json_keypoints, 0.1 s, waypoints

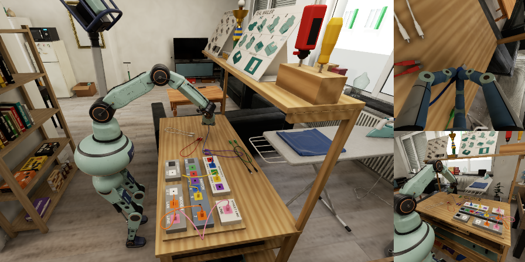R 637 167 944, 17 65 -74, 93 13 33, 8, tips 0 -15 146, 5 3 142, -12 8 145. Base. Camera 353 -1025 1580, 14 85 -50, 99 -16 0
{"arm": {"points": [616.2, 89.5, 1033.2, 623.9, 165.6, 939.6, 649.8, 169.2, 948.9], "thumb": [0.0, -15.2, 145.9], "index": [5.1, 2.8, 142.2], "middle": [-12.0, 8.4, 145.2]}, "base": [0.0, 0.0, 0.000]}

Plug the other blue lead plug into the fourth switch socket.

{"arm": {"points": [614.6, 89.7, 1063.1, 625.5, 166.4, 970.9, 644.2, 169.0, 977.6], "thumb": [0.0, -10.0, 142.7], "index": [5.0, 2.7, 142.2], "middle": [-8.0, 1.4, 142.2]}, "base": [0.1, 0.2, 0.000]}
